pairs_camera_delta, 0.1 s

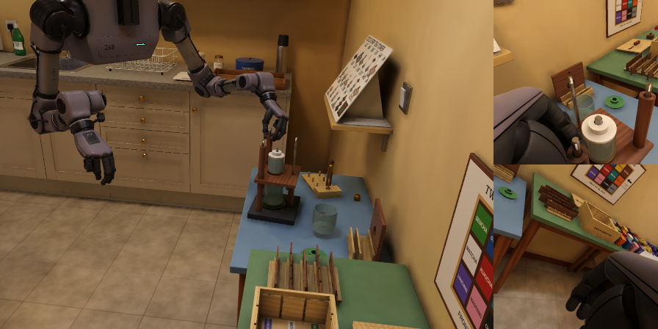R -413 37 1206, -6 93 36, 77 27 -58, 24, tips 15 27 125, 22 66 125, 5 66 125, -11 40 66, -27 38 60. L 87 -103 1551, -29 96 1, -84 -26 49, 14, tips 15 -30 125, 21 -58 126, 5 -60 125, -12 -43 55, -28 -40 50. Base. Camera 792, 5 -91 -40

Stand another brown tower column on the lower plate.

R: position x=+0 y=+0 z=+0 grip=-1 thumb thumb_x=+0 thumb_y=+0 thumb_z=+0 index index_x=+0 index_y=+0 index_z=+0 middle middle_x=+0 middle_y=+1 middle_z=+0 ring ring_x=+0 ring_y=+0 ring_z=+0 little little_x=+0 little_y=+0 little_z=+0 | L: position x=+0 y=+0 z=+1 rotation rx=+0.2 ry=-0.1 rz=+0.0 grip=+2 thumb thumb_x=+0 thumb_y=+1 thumb_z=+0 index index_x=+0 index_y=-1 index_z=+0 middle middle_x=+0 middle_y=-1 middle_z=+0 ring ring_x=+0 ring_y=+0 ring_z=+0 little little_x=+0 little_y=+0 little_z=+0
